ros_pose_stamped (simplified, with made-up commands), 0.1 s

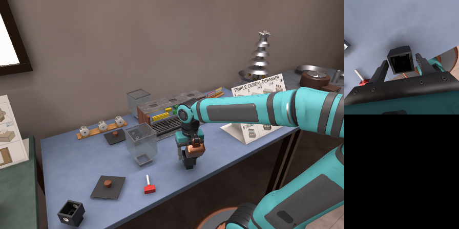R 373 -10 66, 0 0 -100, -57 -82 0, 74. Base. Camera -47 526 668, 60 -62 -50, -72 -69 -1
pose: {position: {x: 0.3733, y: -0.0102, z: 0.0658}, orientation: {x: -0.954, y: 0.300, z: 0.001, w: 0.001}}
gripper: {position: 0.0739}
base: {forward: 0.0000, left: 0.0000, turn_left: 0.000}

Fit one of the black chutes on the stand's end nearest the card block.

pose: {position: {x: 0.3737, y: -0.0107, z: 0.0659}, orientation: {x: -0.954, y: 0.300, z: 0.001, w: 0.001}}
gripper: {position: 0.0346}
base: {forward: -0.0001, left: -0.0001, turn_left: 0.000}
